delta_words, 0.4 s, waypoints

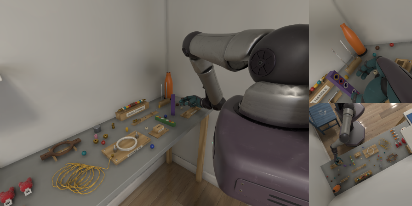R 166 371 868, -90 34 27, 29 0 96, 38, tips 14 20 124, 24 73 126, 7 73 125, -10 40 66, -21 39 60. Base. Camera 468, -2 39 92, 100 5 0

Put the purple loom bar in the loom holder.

R left 40 down 15 away 11 tipaway 0 close 12t501509499i499493499m499495499r500500499l501500498
